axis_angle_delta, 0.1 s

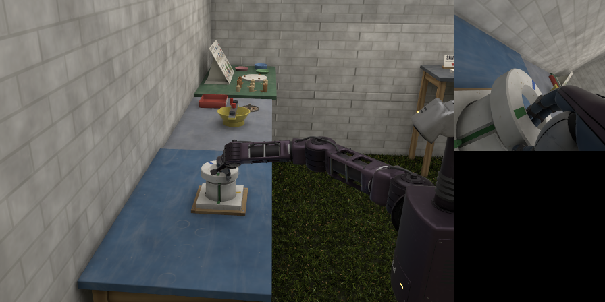R 545 -606 131, -11 -34 -93, 49 -84 25, 27, tips 13 23 104, 20 63 105, 6 63 105, -9 36 47, -18 35 42. Base. Camera 412 774 807, 9 -92 -39, -100 -10 0

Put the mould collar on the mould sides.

position: -0.1 -0.3 -0.5; rotation: 0.17 0.11 -0.98 0.9; gripper: 1.3; thumb: 0.5 3.3 -1.6; index: -0.2 -1.9 -0.5; middle: -0.2 -1.8 -0.7; ring: 0.0 0.0 0.0; little: 0.0 0.0 0.0
base: 0.0 0.0 0.0
